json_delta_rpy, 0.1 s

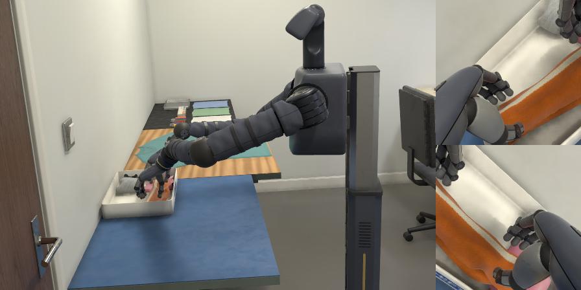R 676 -180 65, 3 6 -100, 94 34 5, 44, tips 15 17 124, 21 76 125, 4 76 125, -13 76 121, -28 79 109. L 655 -19 64, 5 -7 -100, -100 4 -6, 44, tips 15 -17 124, 21 -76 125, 4 -76 125, -12 -77 121, -28 -79 109. Base. Camera 40 1770 748, 19 -95 -26, -98 -18 -6

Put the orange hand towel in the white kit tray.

{"right": {"position": {"x": 0.0, "y": 0.8, "z": -0.1}, "rotation": {"roll": -0.1, "pitch": 0.1, "yaw": 0.2}}, "left": {"position": {"x": 0.0, "y": 0.5, "z": -0.1}}}
